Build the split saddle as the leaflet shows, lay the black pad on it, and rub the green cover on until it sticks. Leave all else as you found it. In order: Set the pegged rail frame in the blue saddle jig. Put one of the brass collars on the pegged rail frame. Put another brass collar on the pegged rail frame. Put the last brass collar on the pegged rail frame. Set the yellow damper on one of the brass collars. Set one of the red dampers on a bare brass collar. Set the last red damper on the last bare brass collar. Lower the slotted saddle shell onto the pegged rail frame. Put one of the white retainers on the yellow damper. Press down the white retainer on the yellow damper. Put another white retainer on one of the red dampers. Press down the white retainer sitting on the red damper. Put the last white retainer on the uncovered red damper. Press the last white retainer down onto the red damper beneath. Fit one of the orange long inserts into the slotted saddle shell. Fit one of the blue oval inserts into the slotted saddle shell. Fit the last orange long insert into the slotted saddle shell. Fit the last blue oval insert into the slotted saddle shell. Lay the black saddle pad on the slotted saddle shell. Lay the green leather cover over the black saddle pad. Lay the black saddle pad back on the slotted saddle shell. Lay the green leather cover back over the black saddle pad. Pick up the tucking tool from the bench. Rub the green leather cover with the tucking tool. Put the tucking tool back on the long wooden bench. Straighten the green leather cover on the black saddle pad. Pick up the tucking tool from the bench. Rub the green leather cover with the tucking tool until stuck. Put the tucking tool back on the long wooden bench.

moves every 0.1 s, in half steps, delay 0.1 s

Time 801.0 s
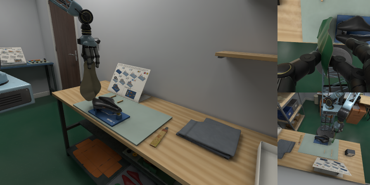C521 R417543496499600500576501435000t500483677i530548686m500506675r470548690e329421443

Ri500483498r500484499
Ri500483497r500488499
Ri500483497r500493498
Ri500483496r500494498
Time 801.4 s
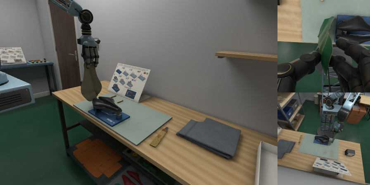C521 R417543496499600500576501435000t500483677i530527684m500506675r470530689e329421443

Ri500486496r500495498
Rt500506498i500491496r500494498
Rt500505498i500494497r500494498
Ri500495497r500503499
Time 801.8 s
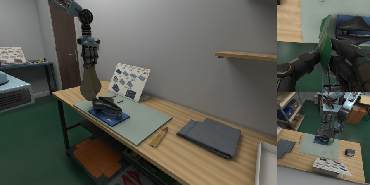C521 R417543496499600500576501435000t500483678i530511679m500505674r470523686e329421443

Ri500496497r500495498
Ri500496497r500494497
Ri500497497r500492497
Rr500494497
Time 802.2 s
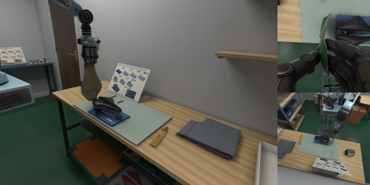C521 R417543496499600500576501435000t500483677i530506676m500505675r470518683e329421443

Rr500495497
Rr500495497
Rr500495497
Rr500495497
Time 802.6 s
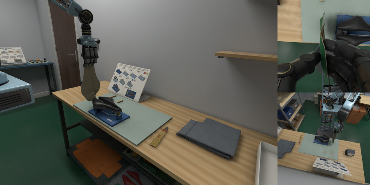C521 R417543496499600500576501435000t500483677i530504674m500505675r470511680e329421443

Rr500496497
Rr500496497
Rr500497497
hold
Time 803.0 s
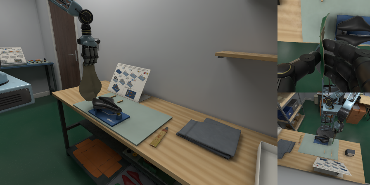C521 R417543496499600500576501435000t500483677i530504674m500505675r470506676e329421443

Rr500499498
hold
hold
hold
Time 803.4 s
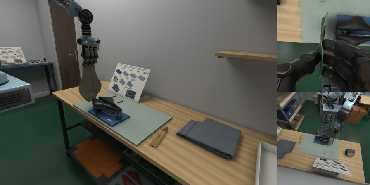C521 R417543496499600500576501435000t500483677i530504674m500505675r470504674e329421443

hold
hold
hold
hold
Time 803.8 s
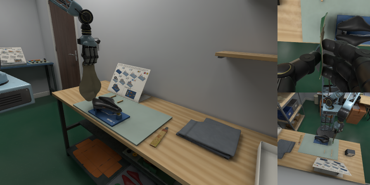C521 R417543496499600500576501435000t500483677i530504674m500505675r470504673e329421443

hold
hold
hold
R509500494e500502504
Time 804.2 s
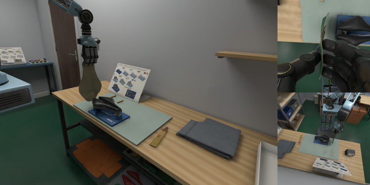C521 R417543496499600500576501435000t500483677i530504674m500505675r470504673e329421443

R517500485
R524500477
R530500474
R535500470
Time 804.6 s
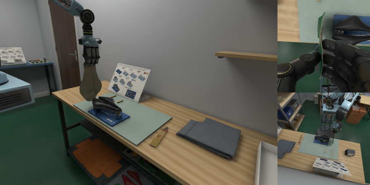C521 R422543492499600501576501435000t500483677i530504674m500505675r470504673e332420443

R538502467
R540504464
R540508464e525500506
R544516461e529504511
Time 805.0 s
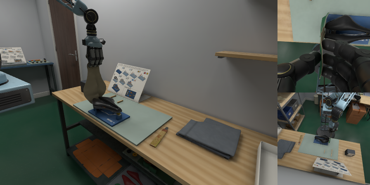C521 R430544485499600501576501435000t500483677i530504674m500505675r470504673e338419443

R547522459e535504515
R548526457
R547528459
R545530460502500501500
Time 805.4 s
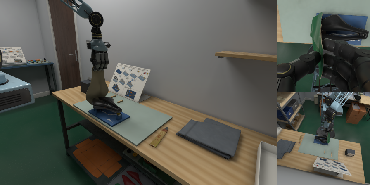C521 R441549476499600500576501435000t500483677i530504674m500505675r470504673e347420447

R545530460503502502500
R546532458507502507500
R545532460510500511500e581502506
R545534462513500513500e587506505
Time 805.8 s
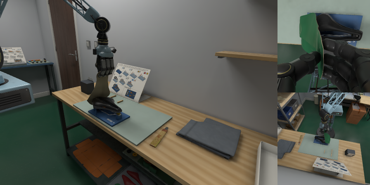C521 R450556467494600505575508435000t500483677i530504674m500505675r470504673e361420448

R542536463513500513500e589512505
R542538463513500513500e592516504
R541540465512500515500e594520505
R539542465512500515500e594526505
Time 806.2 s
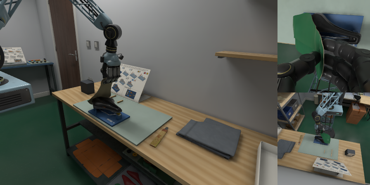C521 R459565459483598514574522436000t500483677i530504674m500505674r470504673e381424450

R535546468513500513500e594530505
R534546469513502513500e592536504
R535548470513502513500e593542502
R533550471513500513500e595546499
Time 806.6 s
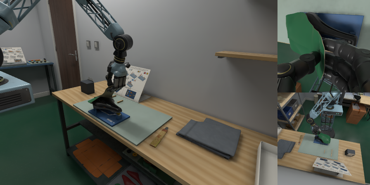C521 R466575453473594523571535438000t500483677i530504674m500505674r470504673e401432451

R531552470513500513500e595548496
R532554473513500513500e594554493
R532556473512500515500e592558490
R530556474512502515500e588560487
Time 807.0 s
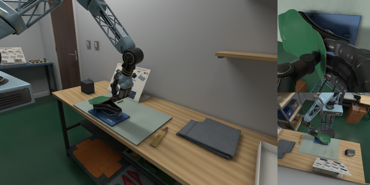C521 R473587447463588531566548443000t500483677i530504674m500505674r470504673e421443450

R528552475513502513500e583560484
R524538477512500510500
R520524480507500507500
R516512486
